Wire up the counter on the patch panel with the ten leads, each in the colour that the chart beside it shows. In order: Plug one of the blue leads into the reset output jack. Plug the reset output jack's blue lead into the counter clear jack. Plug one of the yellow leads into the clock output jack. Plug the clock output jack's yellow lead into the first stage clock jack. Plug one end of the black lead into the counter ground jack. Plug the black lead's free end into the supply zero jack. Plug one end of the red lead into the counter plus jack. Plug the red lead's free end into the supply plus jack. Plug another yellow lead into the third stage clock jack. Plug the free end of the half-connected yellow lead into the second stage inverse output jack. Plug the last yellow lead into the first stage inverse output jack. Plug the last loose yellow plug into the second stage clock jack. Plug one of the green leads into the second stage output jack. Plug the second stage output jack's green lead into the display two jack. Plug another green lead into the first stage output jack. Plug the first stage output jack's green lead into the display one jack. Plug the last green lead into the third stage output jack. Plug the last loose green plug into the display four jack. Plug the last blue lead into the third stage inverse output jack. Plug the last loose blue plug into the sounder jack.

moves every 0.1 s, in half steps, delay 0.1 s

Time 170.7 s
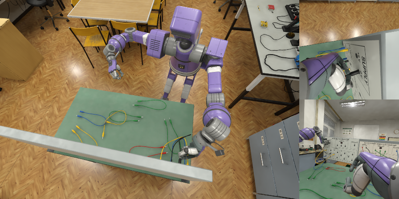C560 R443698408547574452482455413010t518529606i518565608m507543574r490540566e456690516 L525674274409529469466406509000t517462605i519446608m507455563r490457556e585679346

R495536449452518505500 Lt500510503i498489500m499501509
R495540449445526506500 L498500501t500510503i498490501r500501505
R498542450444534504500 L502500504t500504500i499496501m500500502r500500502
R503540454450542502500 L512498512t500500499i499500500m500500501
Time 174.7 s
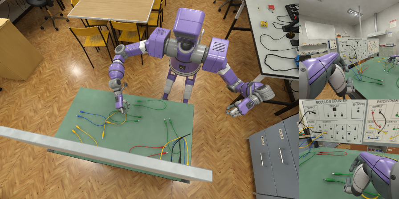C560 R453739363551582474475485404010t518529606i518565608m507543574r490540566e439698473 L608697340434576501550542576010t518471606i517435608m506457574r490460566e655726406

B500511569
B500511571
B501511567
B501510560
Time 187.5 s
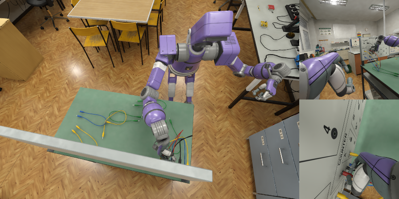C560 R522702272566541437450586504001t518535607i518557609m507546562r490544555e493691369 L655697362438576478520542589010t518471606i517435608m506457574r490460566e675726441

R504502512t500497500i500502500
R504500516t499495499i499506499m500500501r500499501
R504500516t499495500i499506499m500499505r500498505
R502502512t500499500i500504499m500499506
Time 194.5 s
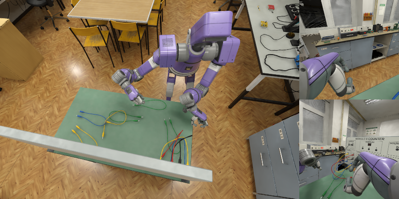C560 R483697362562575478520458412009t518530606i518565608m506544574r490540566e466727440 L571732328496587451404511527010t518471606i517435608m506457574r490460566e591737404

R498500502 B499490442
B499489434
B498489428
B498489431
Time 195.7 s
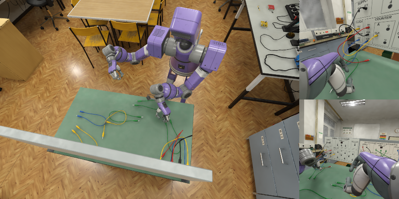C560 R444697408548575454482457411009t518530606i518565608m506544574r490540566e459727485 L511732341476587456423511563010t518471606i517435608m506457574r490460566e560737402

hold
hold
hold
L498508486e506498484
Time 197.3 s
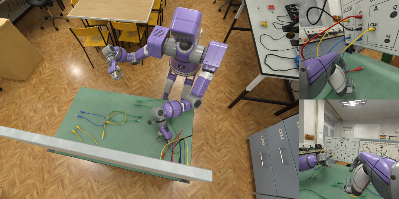C560 R444697408548575455482458411009t518530606i518565608m506544574r490540566e459726485 L512745304477587457423511563010t518471606i517435608m506457574r490460566e569725373

hold
hold
hold
L500508476
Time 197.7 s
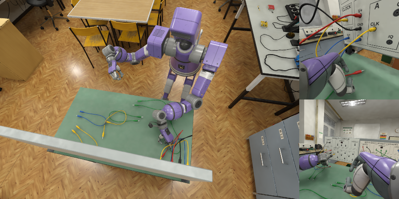C560 R444697408548575455482458411009t518530606i518565608m506544574r490540566e459726485 L513746301476587457423511563010t518471606i517435608m506457574r490460566e570724372

L499514452
L498520445500498500500
L497522453
L498522468
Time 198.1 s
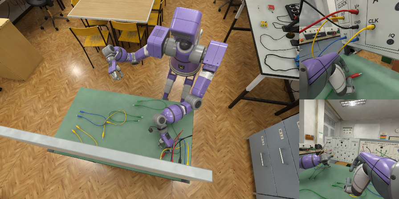C560 R444697407548575455482458411009t518530606i518565608m506544574r490540566e459726485 L513748293477587457423511563010t518471606i517435608m506457574r490460566e568721370

L500520482
L499518494
L499518498t500498500i501503500
L500516500t500496500i501505500e503498496
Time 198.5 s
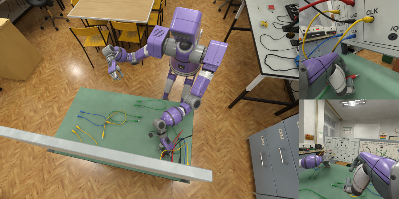C560 R444697408548575455482458411009t518530606i518565608m506544574r490540566e459726485 L513753288477587456422511562010t518471606i517435608m506457574r490460566e565719370

L500512500i501505500e506496493
Lt500497500i500505500e506496493
Lt500498500i500505500
L500502500t500498500i500505500
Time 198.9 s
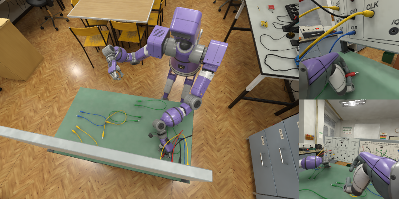C560 R444697408548575455482458411009t518530606i518565608m506544574r490540566e459726485 L513755288477587456423511562004t518467607i518440608m506457574r490460566e566718369

L500504500t500498500i501506500
L500506500t500501500i500501500
Lt500495497i501507496m500499499r500500499
L501498502t501489494i502512492m500500497r500500497
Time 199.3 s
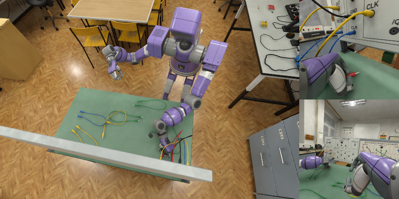C560 R444697408548575455482458411009t518530606i518565608m506544574r490540566e459726485 L513756288477587456423511562000t518466607i519444609m506457574r490460566e566718369

L501490502t501484491i503516489
L500488500t501486493i502514491m500500497r500500497
Lt501490495i499510494m500500497r500500497
Lt501492496i500508495m500500497
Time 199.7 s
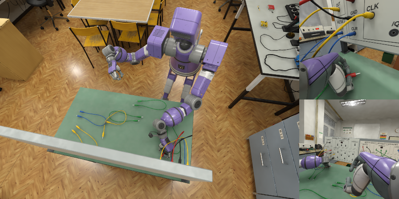C560 R444697408548575455482458411009t518530606i518565608m506544574r490540566e459726485 L513754288477587456422511562000t517465607i520444609m506457571r490460563e566718368

Li501509495m500500497r500500497
Lm500500497r500499497
Lm500500497
L499496503t501490495i502511494m500500497r500499498
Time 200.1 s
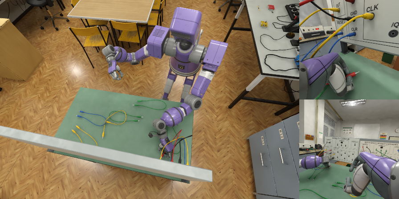C560 R444697408548575455482458411009t518530606i518565608m506544574r490540566e459726485 L513754288477587456422511562000t518466607i518444609m506457567r490459559e566718368

L496484511500498500500t501488493i503512492r500499498
L490474527m500499498
L480472551t501487493i503513492r500499498e499510507
L473476575e501512511
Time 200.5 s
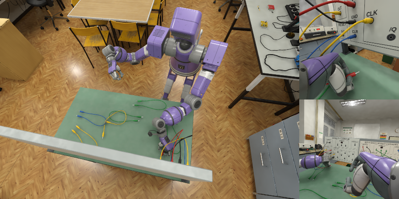C560 R444697408548575455482458411009t518530606i518565608m506544574r490540566e459726485 L512751291477587456422511562000t518466607i518444609m506456564r490458557e566718369

L467482593t501485492i503514491m500499499e497512512
L464488601t502483490i504517489e494506510
L467494593t502480488i504519487e491500504
L476496571t503478486i505520485e489494501
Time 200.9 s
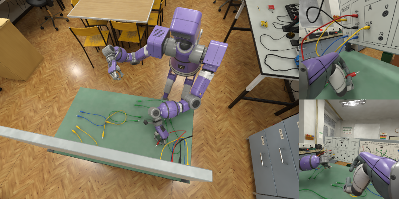C560 R444697408548575455482458411009t518530606i518565608m506544574r490540566e459727485 L505747309477587456422511562001t518466607i519445609m506455563r490457555e566721371

L487500537t503476484i505522482e494494501
Lt503476483
Lt502480487i504519485m500500499r500499499
L500500500503500501500t501484490i503515489m500499498
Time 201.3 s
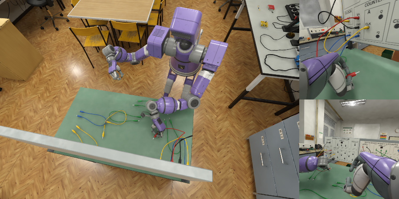C560 R444697408548575455482458411009t518530606i518565608m506544574r490540566e459726485 L502746319477587456422511562000t518465607i519445609m506455563r490457555e565720371

Lt501488493i502512492
Lm501500500
Lm500501501r500500501
hold
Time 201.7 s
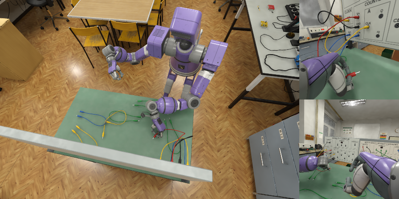C560 R444697408548575455482458411009t518530606i518565608m506544574r490540566e459726485 L502746319477587457422510562001t518465607i520445609m506454561r490456555e565720371

hold
hold
hold
hold
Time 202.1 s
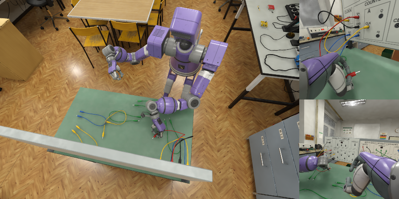C560 R444697408548575455482458411009t518530606i518565608m506544574r490540566e459726485 L502746319477587457422510562000t518465607i520445609m506455562r490456555e565720371

hold
hold
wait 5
L503482496502498513500
L506462495504496527500
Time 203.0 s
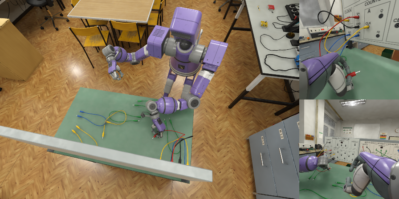C560 R444697408548575455482458411009t518530606i518565608m506544574r490540566e459726485 L501746319476587457422509562000t518465607i520445609m506455562r490456556e565720371

L511440490505498539500
L514420487504500547500t502488494i501513491
L515406484498504543500e536498478
L514398482494506534500e530490475
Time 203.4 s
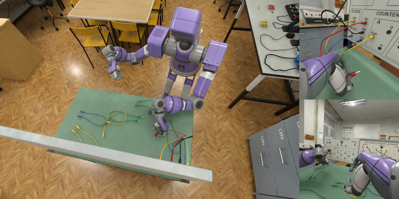C560 R444697408548575455482458411009t518530606i518565608m506544574r490540566e459726485 L503731317452577459422484561000t518465607i519445609m506455562r490456556e571722370

L514396482491508528500e521484474
L515398484492510526500e518482478
L516398483493510523500e523470469
L520396482493510523500e537450452
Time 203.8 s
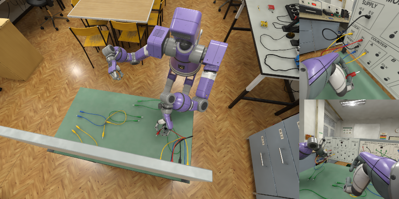C560 R444697408548575455482457411009t518530606i518565608m506544574r490540566e459726485 L506706313433561458432471568001t518466607i518445609m506455562r490456556e578717362

L522400481497512521500e539446453
L523400478500512522500e528454465
L526398476505512524500e515460475
L532406474509510524500t502486492i503513491m500500501e508464479
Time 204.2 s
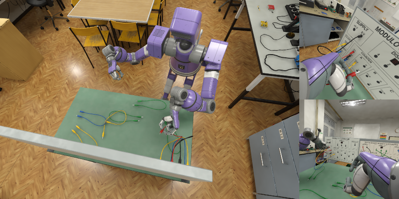C560 R444697408548575455482458411009t518530606i518565608m506544574r490540566e459726485 L510686309422550463442463573001t518466607i518445609m506455562r490456556e583708356

L540408468517508527500t502487493i503512492e506462480
L549416459525506530500t502485492i503514490
L556438451538502533500t502486492
L565464445549498534500t502484491i503515489e529460482
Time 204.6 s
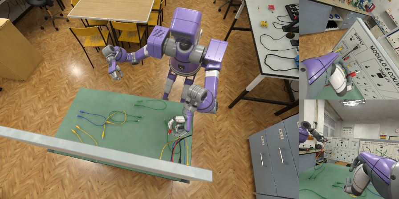C560 R444697408548575455482458411009t518530606i518565608m506544574r490540566e459727485 L519667302410536474456441568001t518465607i519445609m506455563r490456556e584700351

L564492443553492532500t503482489i504517487e557462480
L566512442554488530500t503479487i504519485e567470484
L557530447552486526500t503477485i505521483e557480490
L550534452549486523500t504475483i506523481e540490496
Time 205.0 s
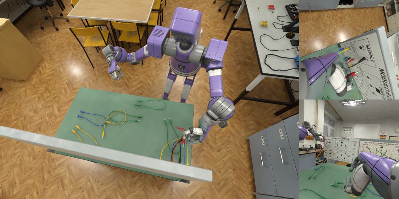C560 R444697408548575455482458411009t518530606i518565608m506544574r490540566e459727485 L532666290405522480472411537001t518465607i519445609m506455563r490456556e594693348

L542538458542488518500e521494499
L534536464533490513500
L518522463521492508500
L504512461511496504500t503479486i505520484m500500499
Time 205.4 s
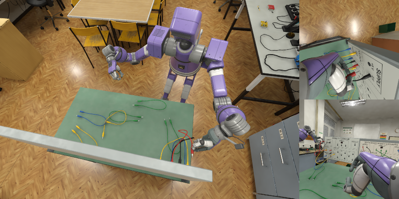C560 R444697408548575455482458411009t518530606i518565608m506544574r490540566e459726485 L541673280404515477483402506000t518465607i518445609m506455563r490456556e599690347

L494502469503498501500t502483489i504516488r500500499
L495500480t502485491i504515490
L498500490t502488493i503512492
L499500494
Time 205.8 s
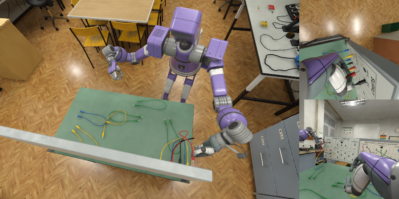C560 R444697408548575455482458411009t518530606i518565608m506544574r490540566e459726485 L540673276404515476483402505001t518465607i518445609m506455562r490456555e598686346

Lr500500501
hold
hold
L499500498498502501500
L497502495496504502500
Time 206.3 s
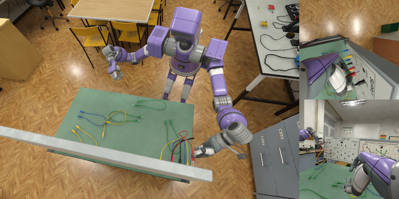C560 R444697408548575455482458411009t518530606i518565608m506544574r490540566e459726485 L540673275404515476483402505001t518466607i518445609m506455562r490456556e597686346

L497502493496506500500
L497502495496506500500
L498500490496504502500
L498500486
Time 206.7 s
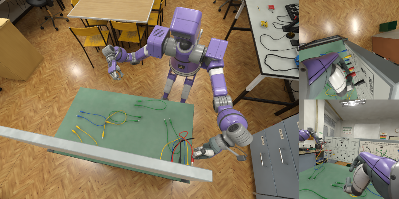C560 R444697408548575455482458411009t518530606i518565608m506544574r490540566e459726485 L540674274403514480484402509001t518466607i518445609m506455562r490456556e597685346

L498500486
L499502489
L500500491
L499498494500498500500
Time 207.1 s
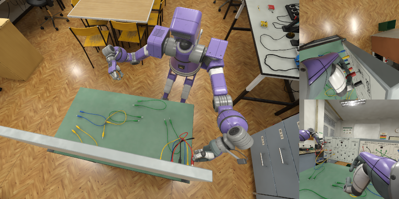C560 R444697408548575455482458411009t518530606i518565608m506544574r490540566e459726485 L539674271403513480485402510001t518466607i518445609m506455562r490456556e596683346

L500498496
L501500497500498500500
Lt501485492i503515490m500500501
Lt501483490i504517488
